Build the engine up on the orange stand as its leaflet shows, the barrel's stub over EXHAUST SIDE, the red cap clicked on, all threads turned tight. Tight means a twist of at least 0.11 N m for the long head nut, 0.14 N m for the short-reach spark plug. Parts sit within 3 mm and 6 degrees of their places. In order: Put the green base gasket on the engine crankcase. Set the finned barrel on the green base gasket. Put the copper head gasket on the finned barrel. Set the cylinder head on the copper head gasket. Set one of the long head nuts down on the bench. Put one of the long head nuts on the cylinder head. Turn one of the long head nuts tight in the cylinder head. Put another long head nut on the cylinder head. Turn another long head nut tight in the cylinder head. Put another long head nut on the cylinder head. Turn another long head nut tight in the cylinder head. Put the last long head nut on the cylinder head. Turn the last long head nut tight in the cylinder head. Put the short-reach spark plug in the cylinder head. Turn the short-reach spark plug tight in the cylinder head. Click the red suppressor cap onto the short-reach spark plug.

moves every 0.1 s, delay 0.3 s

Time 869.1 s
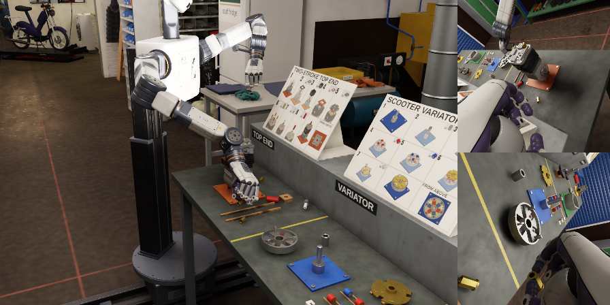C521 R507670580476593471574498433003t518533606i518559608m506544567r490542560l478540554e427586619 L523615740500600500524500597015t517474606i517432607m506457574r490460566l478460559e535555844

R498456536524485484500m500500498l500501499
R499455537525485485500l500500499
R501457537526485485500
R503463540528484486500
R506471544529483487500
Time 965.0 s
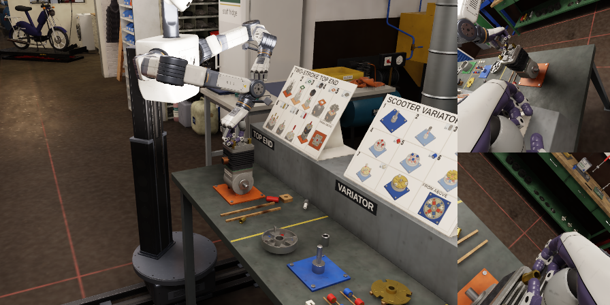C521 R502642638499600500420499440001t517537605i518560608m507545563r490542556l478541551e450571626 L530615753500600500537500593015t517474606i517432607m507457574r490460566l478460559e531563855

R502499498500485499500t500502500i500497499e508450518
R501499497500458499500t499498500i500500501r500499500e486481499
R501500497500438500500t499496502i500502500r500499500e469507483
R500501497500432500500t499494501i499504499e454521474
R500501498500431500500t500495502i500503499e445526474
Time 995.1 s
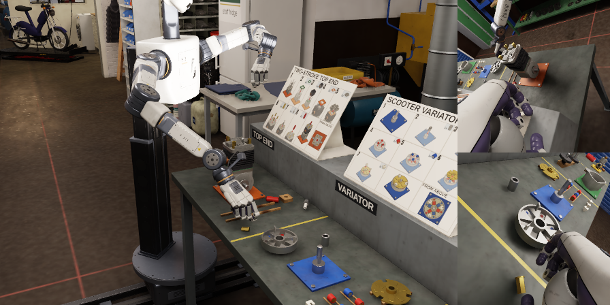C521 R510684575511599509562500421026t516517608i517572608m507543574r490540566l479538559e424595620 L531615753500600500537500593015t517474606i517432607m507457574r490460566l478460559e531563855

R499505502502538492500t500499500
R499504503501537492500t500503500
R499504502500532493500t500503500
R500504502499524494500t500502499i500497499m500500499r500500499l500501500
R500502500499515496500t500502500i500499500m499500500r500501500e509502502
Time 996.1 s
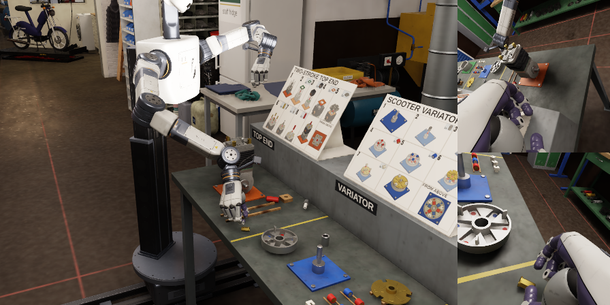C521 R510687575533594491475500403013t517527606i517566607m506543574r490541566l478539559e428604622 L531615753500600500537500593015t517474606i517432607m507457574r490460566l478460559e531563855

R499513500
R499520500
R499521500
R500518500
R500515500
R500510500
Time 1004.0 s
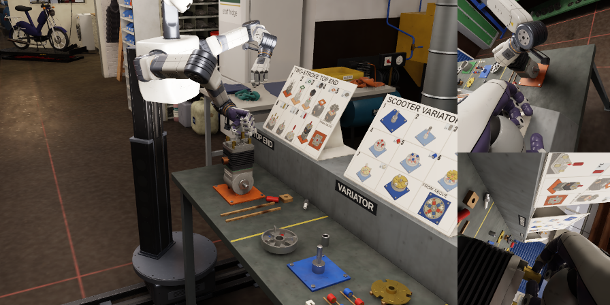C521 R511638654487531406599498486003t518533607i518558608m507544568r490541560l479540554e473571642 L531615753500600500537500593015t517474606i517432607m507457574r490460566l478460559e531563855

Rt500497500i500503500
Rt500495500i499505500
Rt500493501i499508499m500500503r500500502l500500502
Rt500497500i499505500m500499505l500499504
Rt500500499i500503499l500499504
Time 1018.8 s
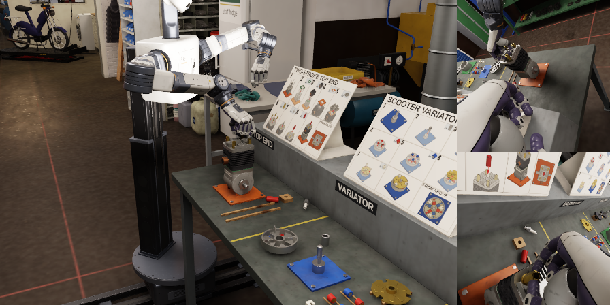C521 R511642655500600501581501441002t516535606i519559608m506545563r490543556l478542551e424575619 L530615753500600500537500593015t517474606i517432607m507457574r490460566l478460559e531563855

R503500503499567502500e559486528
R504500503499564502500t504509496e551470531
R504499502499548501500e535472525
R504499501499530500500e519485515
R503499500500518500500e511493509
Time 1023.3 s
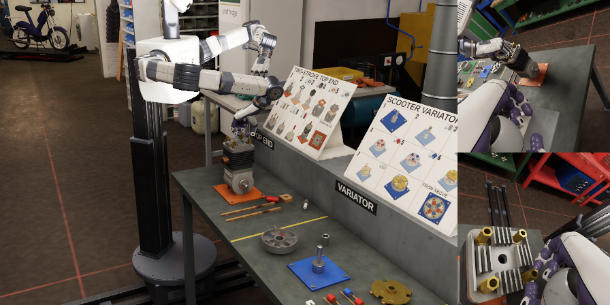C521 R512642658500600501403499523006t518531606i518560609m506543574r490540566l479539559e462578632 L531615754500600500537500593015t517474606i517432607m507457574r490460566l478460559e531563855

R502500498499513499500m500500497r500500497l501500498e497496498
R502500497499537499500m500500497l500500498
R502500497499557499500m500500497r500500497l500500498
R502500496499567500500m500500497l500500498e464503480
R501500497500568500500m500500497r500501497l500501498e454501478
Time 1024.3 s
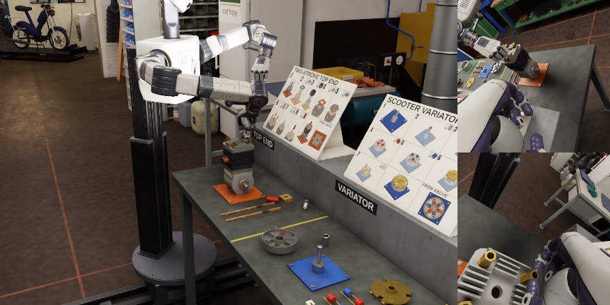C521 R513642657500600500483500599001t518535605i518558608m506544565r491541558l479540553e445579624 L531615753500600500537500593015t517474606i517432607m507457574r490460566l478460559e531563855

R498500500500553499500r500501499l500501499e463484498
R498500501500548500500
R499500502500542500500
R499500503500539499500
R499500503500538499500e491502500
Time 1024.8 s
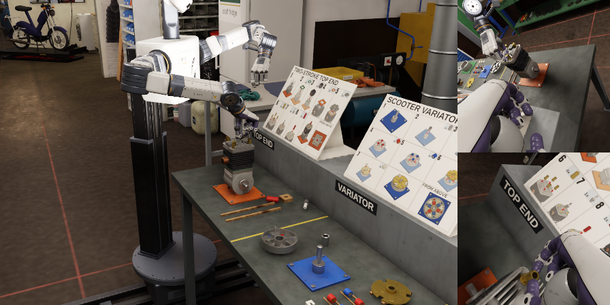C521 R512642655500600500573501569002t517535605i518558608m506545563r490542556l478541551e421575619 L531615753500600500537500593015t517474606i517432607m507457574r490460566l478460559e531563855

R499500504500539499500e495514499
R499500504500540500500e501519498
R500499504500542499500e510513499
R500500504500547499500e523504500
R501499504499552499500e538499502
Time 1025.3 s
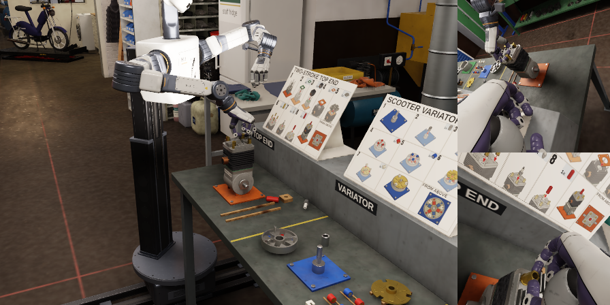C521 R512642655499600500599501510002t517535605i518558608m506545563r490542556l478542551e415574619 L531615753500600500537500593015t517474606i517432607m507457574r490460566l478460559e531563855

R501499505499558500500e555496506
R502500505499562500500e566496511
R503499505500566500500e569499516
R503500505499568500500e567499520
R504500505499567500500e564484527
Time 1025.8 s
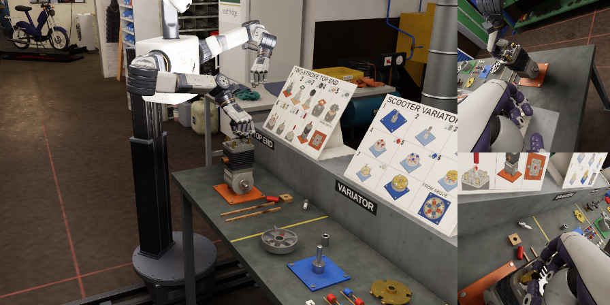C521 R511642655499600500574501433002t517535605i518558608m506545563r490542556l478542551e426577619 L530615753500600500537500593015t517474606i517432607m507457574r490460566l478460559e531563855

R504500504499568501500e558463532
R505499503499557500500e544462530
R505499502498538500500e526477520
R505499501499521500500e514491511
R504499500500514500500e509492508
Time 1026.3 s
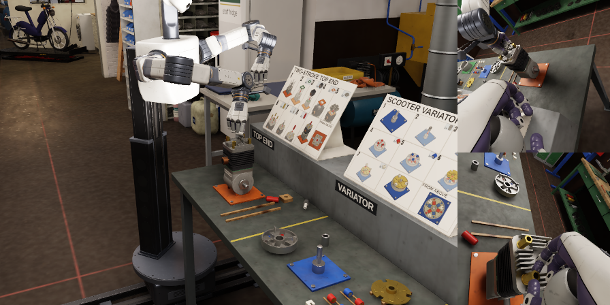C521 R510642656499600501473501404002t516535605i518559608m506545563r490542556l478542551e456571629 L530615753500600500537500593015t517474606i517432607m507457574r490460566l478460559e531563855

R504499500500513499500e507491507
R504499500499513499500e506494506
R504499500499513499500
R504500501500513500500e507494507
R504501503500512500500e513464523
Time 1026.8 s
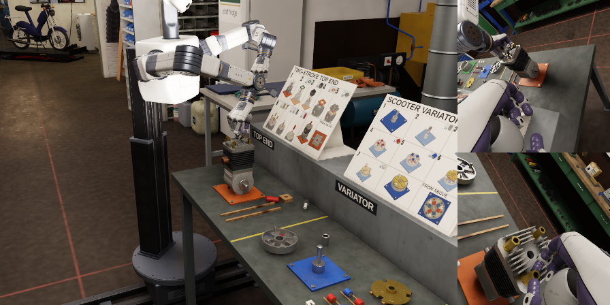C521 R510642657499600500442500418001t517536605i518559609m506545563r490542556l478542551e463564635 L530615753500600500537500593015t517474606i517432607m507457574r490460566l478460559e531563855

R504500500500513499500e516448534
R504498499499507498500t501504499i501493497r500501500e511458528
R503499498499482499500t500501500i500498499r500501500e496487503
R503499498500453499500t499498500i500501500r500499500e481508480
R502500497501436499500t499495501i500502499r500499500e468517468
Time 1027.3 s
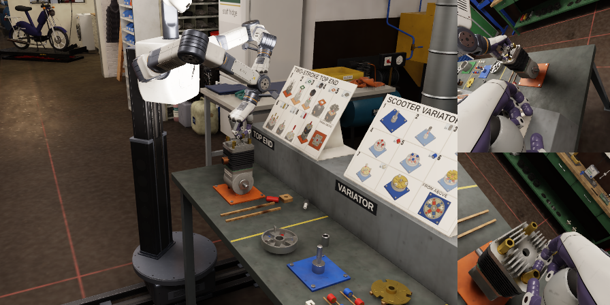C521 R510642657499600501426500432001t518536605i518559608m506545563r490542556l478542551e468554643 L530615753500600500537500593015t517474606i517432607m507457574r490460566l478460559e531563855

R502499497500433499500t500493501i500504499m500500501e460523463
R501500498499432499500i500504499m500499505r500499502l500499501e451522463
R501499499500433498500m500498507r500499506l500498505e442521465
R500499500500432499500i500501500m500499507r500499505l500499504e432525466
R500499499500434499500t500499501m500500506l501499506
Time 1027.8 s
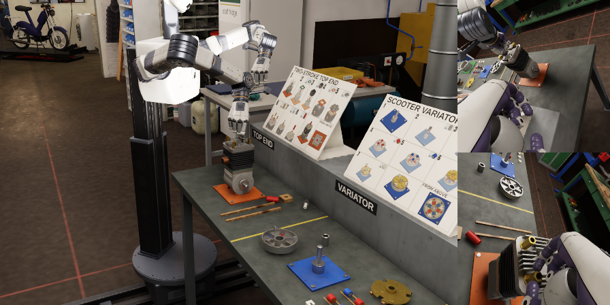C521 R511642656499600501499501400008t517531606i518564608m506544564r490542556l478541551e459555635 L531615753500600500537500593015t517474606i517432607m507457574r490460566l478460559e531563855

R500500498500436498500m500501504r500500502
R500500499501441498500r500500502l501499504
R501499500501449498500r500500502l500500502
R501498501500457499500m500500501r500500502e472499498
R501499501500462499500r500500502
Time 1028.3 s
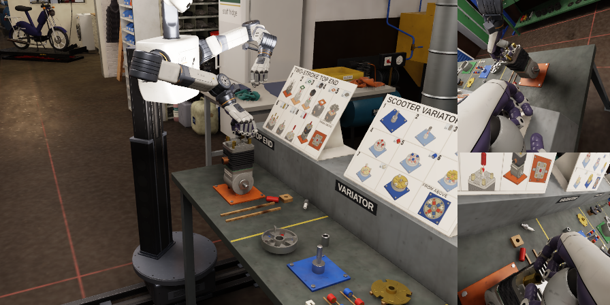C521 R511642656498600500588501453011t517529607i518566608m506543573r490541562l479539558e429566621 L531615753500600500537500593015t517474606i517432607m507457574r490460566l478460559e531563855

R501499500501464499500r500500502
R502500499501465499500e495505499
R502500499501466499500e500515498
R501500500500466500500e501524496
R500500500500465500500e506526497
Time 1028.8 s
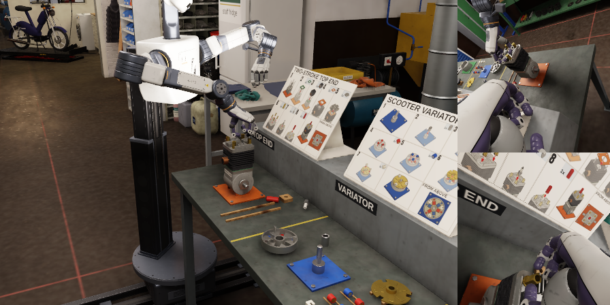C521 R512642656499600500598501520012t517528607i518566608m506543574r490540565l478539559e417567620 L531615753500600500537500593015t517474606i517432607m507457574r490460566l478460559e531563855

R500500500500459500500e514529498
R501500501500452500500e524531499
R501499502501445500500
R501500502501439500500
R501501502500435500500
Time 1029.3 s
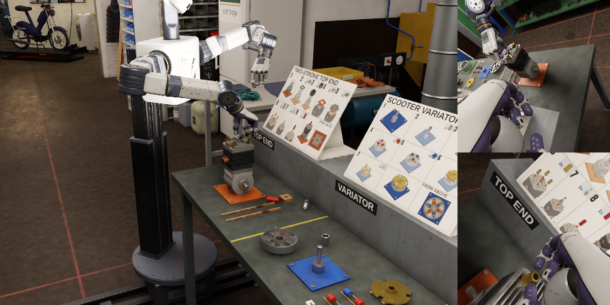C521 R512642656500600499569501573012t517528607i518566608m506543574r490541566l478539559e419577619 L531615753500600500537500593015t517474606i517432607m507457574r490460566l478460559e531564855

R501501502500433500500e559502515
R501500502500432500500t500505500i500494500
R500499501499432500500e555497522
R499499501498432500500i500494500e547493521
R499500500498433500500i501494500e541481522
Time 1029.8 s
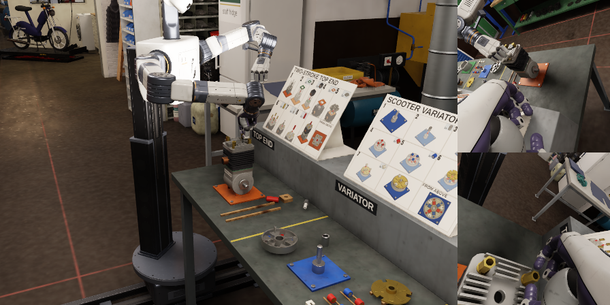C521 R512642657501600501473499596011t517528607i518566608m506543574r490541566l478539559e441584622 L531615753500600500537500593015t517474606i517432607m507457574r490460566l478460559e531563855

R500500499498444501500i501494500e531474519
R500499498498468501500t500502500i500499499
R501500497498488500500t500503499
R501501496t500504500
hold
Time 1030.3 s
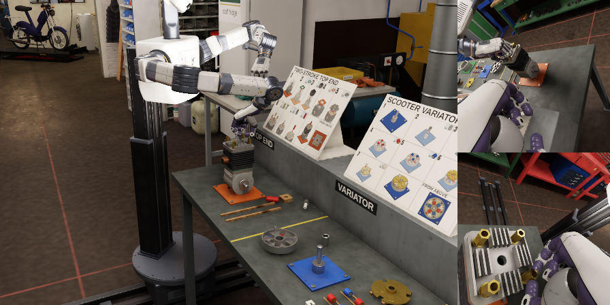C521 R512641658500600502403500526003t517534607i518560610m506543574r490541566l478539559e461579632 L531615753500600500537500593015t517474606i517432607m507457574r490460566l478460559e531563855

R500500498499503500500t501499499i501496498
R501500499499523500500t501502497i501492496m500500498r500500498l501500498e492500495
R501501499500546500500t501506495i502489494m500500497r500500497
R502501498500563500500t501508496m500500497l501500497e468503482
R502501497500567500500m500500497r500500497
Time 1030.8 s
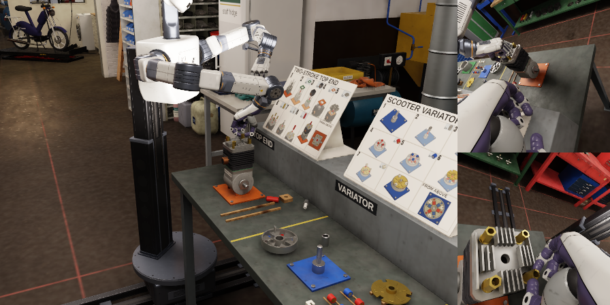C521 R512642657500600500403500524002t517535607i518561609m506544574r490541566l478539559e463577633 L531615753500600500537500593015t517474606i517432607m507457574r490460566l478460559e531563855

R501500497500568500500m500500497r500500497l500500498e450499478
R500500498500568500500m500500497l500500498
R500500498500568500500i502491496m500500497r500500497l500500498e440496482
R499500499500568499500t501508496m500500497l500501498
R499500499500562499500
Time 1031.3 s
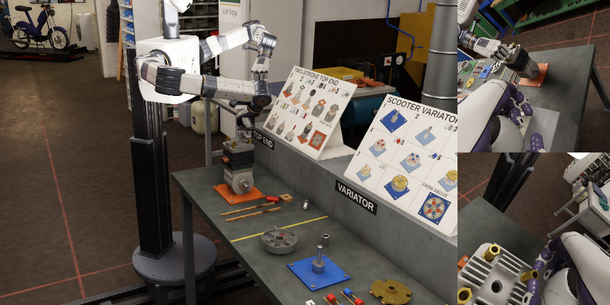C521 R512642657500600500470500595001t518536606i518559608m506544569r490540561l479539556e448579625 L531615753500600500537500593015t517474606i517432607m507457574r490460566l478460559e531563855

R499500500501556499500m500500497r499501498l500501498e455490495
R499500501501550499500
R499500501500545499500e474484500
R499500502500541500500m500501498r500501498l500501499
R499500503500538500500e488498500
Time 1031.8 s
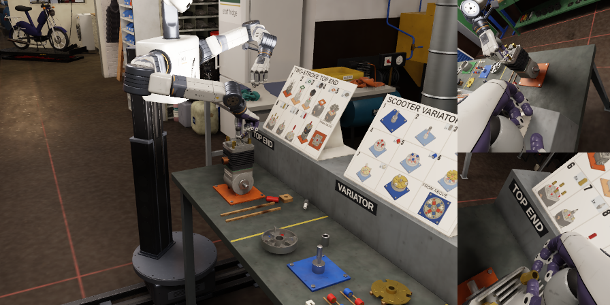C521 R512642655499600500566501575001t517535606i519559608m507544565r490541558l479541553e423576619 L531615753500600500537500593015t517474606i517432607m507457574r490460566l478460559e531563855

R499500503500538500500e492511499
R499500503500539499500e497517499
R500500503500541499500
R500500503500544499500
R501500504500549500500
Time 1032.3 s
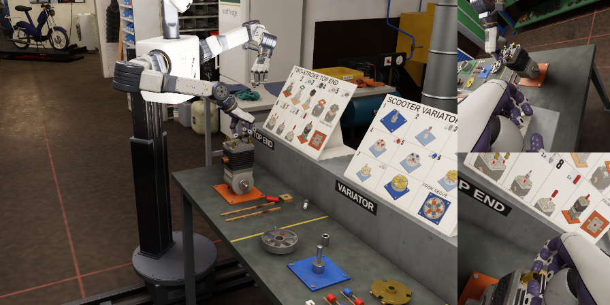C521 R512642655499600500598501518002t516535606i519558608m507545563r490542556l478542551e415574619 L531615753500600500537500593015t517474606i517432607m507457574r490460566l478460559e531563855

R501500504499554500500
R501500504499559500500e559497508
R502500504499564500500e568497513
R503500504499566500500e568500517
R503500504499567500500e566493523
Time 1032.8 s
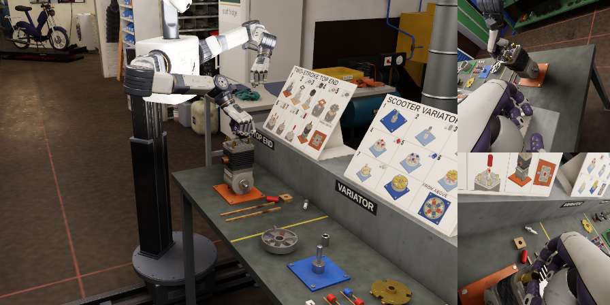C521 R511642655499600500582501442002t516535606i519558608m507545563r490542556l478542551e423577619 L530615753500600500537500593015t517474606i517432607m507457574r490460566l478460559e531563855

R503500504500568501500t504510495r500501500e561475529
R504500503499566501500e554460533
R504499502499550501500e537470526
R504499502499531500500e521485516
R503499500500518500500t503507496e511493509
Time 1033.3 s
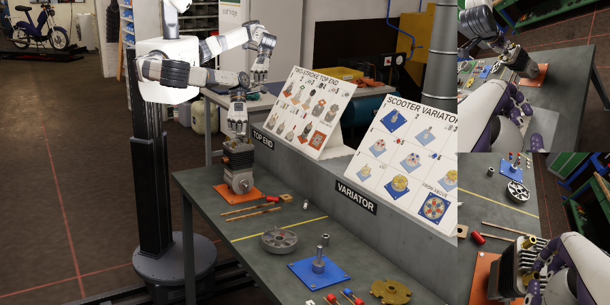C521 R510642656500600501486501401002t516535606i519559608m507545563r490542556l478542551e453573627 L530615753500600500537500593015t517474606i517432607m507457574r490460566l478460559e531563855

R503499500500515500500e508491508
R503499500500515500500
R504499500500514500500e505494505
R504500501500513500500e508488509
R503501502500513500500e515460526
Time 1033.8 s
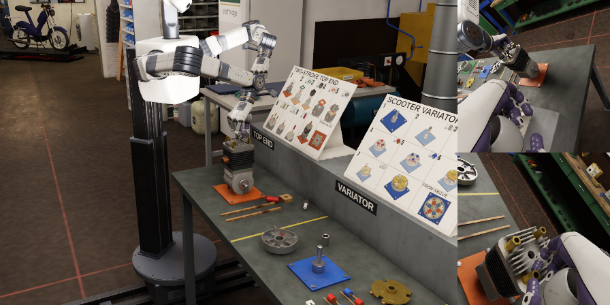C521 R510642657499600500443500418001t518536605i519560609m507545563r490543556l478542551e463565635 L530615753500600500537500593015t517474606i517432607m507457574r490460566l478460559e531563855

R503500500500514499500e516449535
R503499499500504499500t501504498i501494497
R503499498500476500500t500501500i500499500e493493498
R502499498500449500500t500498500i500501500e478510476
R501500497500435499500t500495501i500503500e467519466
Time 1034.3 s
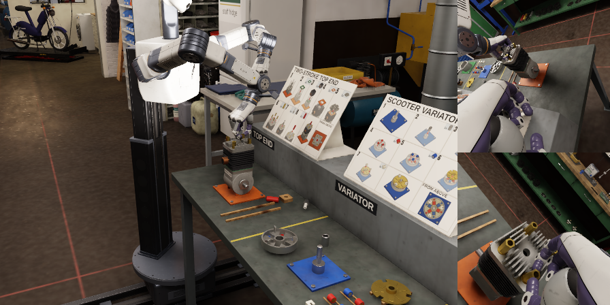C521 R511642657500600500426500433001t518536605i519560609m507545563r490543556l478542551e468553643 L530615753500600500537500593015t517474606i517432607m507457574r490460566l478460559e531563855

R501500498500433499500t499494500i499505499m500500502r500499501l500499501e458521463
R500500500500433500500t499493501i499505499m500499506r500499504l500498504e450522463
R500499500500432500500t499496501i499503499m500498507r500499505l500499504e440522465
R500500500500432499500m500499507r500499504l500499502e431527467
R500500499500434499500i500499500m500500506l501498503
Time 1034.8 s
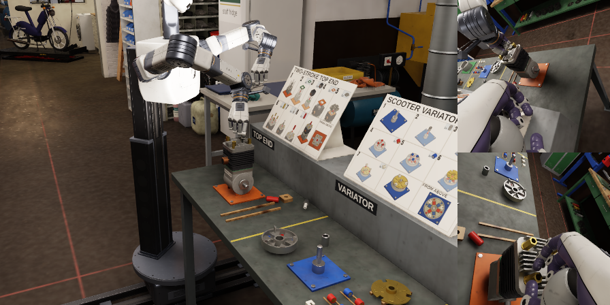C521 R511642656499600500503500400008t518532605i518565609m507545564r490542557l478541552e458556634 L531615753500600500537500593015t517474606i517432607m507457574r490460566l478460559e531563855

R500500498500438499500r500500502l501499503
R500500499500442499500r500500502l501499503
R501500500501450499500r500500502e460504495
R501500500501458499500m500500501r500500502l500500502
R501500500501463499500r500500502
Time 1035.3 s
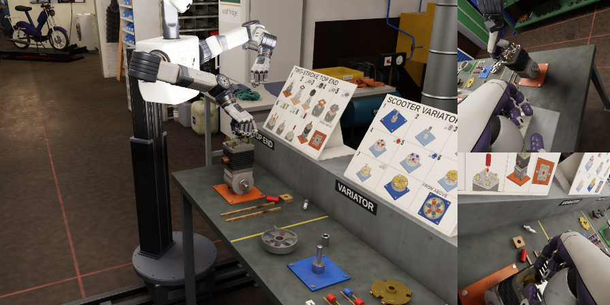C521 R511642656499600499590501456011t517528606i518566608m507543573r490541562l479539557e428566621 L530615753500600500537500593015t517474606i517432607m507457574r490460566l478460559e531563855

R501500500501465499500r500500502
R501500499501466500500e497506499
R502499499500466500500r500499501e499516497
R501500500500466500500e501524496
R501500500501464499500e507528497
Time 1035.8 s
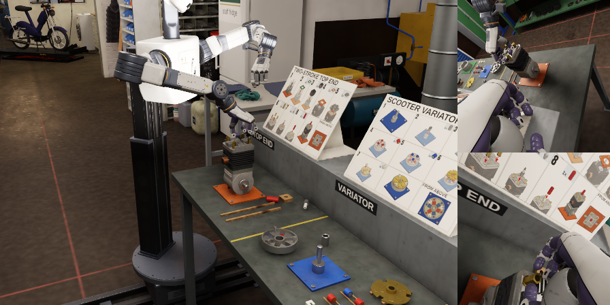C521 R512642656500600499598501522011t517528606i518566608m507543574r490541565l478539560e417567620 L531615753500600500537500593015t517474606i517432607m507457574r490460566l478460559e531563855

R501500500501458500500e516530498
R501500501500451500500e526530500 Le500501500
R501500502500444500500
R501501502500438500500
R501501502500434500500e559506512
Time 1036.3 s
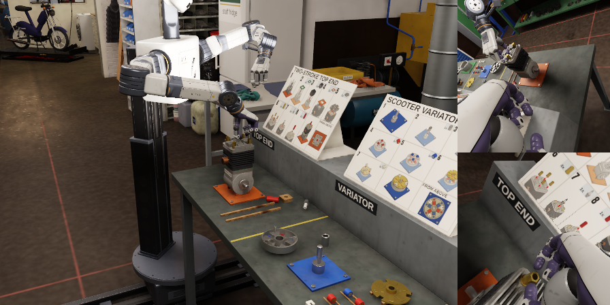C521 R512642656500600500566501575011t517528606i518566608m507543574r490540566l478539560e419577619 L531615753500600500537500593015t517474606i517432607m507457574r490460566l478460559e531563855

R500500502500432500500t500501500i500498500
R500500502500432501500t500505500i500495500e558498520
R500500501499433501500i500495500
R500500501498432500500i500495500e547491522
R499500500498433500500t500502500i501494500e539476522
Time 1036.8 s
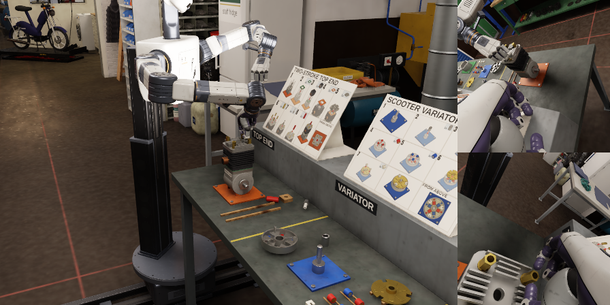C521 R512642657501600501468500595010t517529606i518565608m507543574r490540566l478539560e442584622 L531615753500600500537500593015t517474606i517432607m507457574r490460566l478460559e531563855

R499499500498448500500i500499500e527472517
R500499498498472501500t500497500i500498499
Rt500501498i501495496m500500499r500500499l500501499
Rt501505497i502491495m500500497r500500497l501500497
Rt501508496i502489494l501501497
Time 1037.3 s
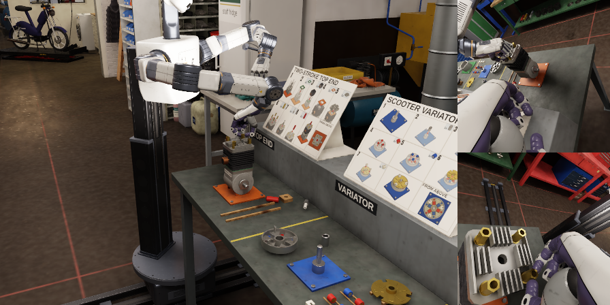C521 R512642658500600501403500525003t517534606i518560609m507543574r490540566l478539560e462578632 L531615754500600500537500593015t517474606i517432607m507457574r490460566l478460559e531563855

R501500498i502490495m500500497r500500497
R502500498499507500500t501506498i502489495m500500497r500500497l501500497
R502501498499530500500m500500497r500500497l500500498e489501493
R502501498499552499500m500500497r500500497l500500498
R502501497499565499500t500506497m500500497r500500497l500500498e464503480
